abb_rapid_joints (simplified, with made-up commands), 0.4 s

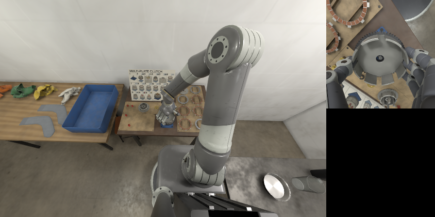R joints 8 31 30 130 -43 31 -93, 438 137 107, 0 0 -100, -71 70 0, 109, tips 0 -68 176, 30 60 178, 0 64 178, -30 60 178. Torso joints 845. Camera 11 159 875, 55 1 -84, 3 -100 0
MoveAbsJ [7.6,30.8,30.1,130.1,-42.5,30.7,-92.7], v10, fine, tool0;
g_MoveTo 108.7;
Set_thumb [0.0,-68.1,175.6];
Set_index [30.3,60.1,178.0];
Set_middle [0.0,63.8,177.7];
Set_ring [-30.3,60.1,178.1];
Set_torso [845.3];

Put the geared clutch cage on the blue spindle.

MoveAbsJ [5.0,33.2,27.2,129.9,-44.6,27.8,-89.3], v60, fine, tool0;
g_MoveTo 93.7;
Set_thumb [0.0,-50.8,175.9];
Set_index [30.3,51.1,178.0];
Set_middle [0.0,54.1,177.9];
Set_ring [-30.3,50.2,177.9];
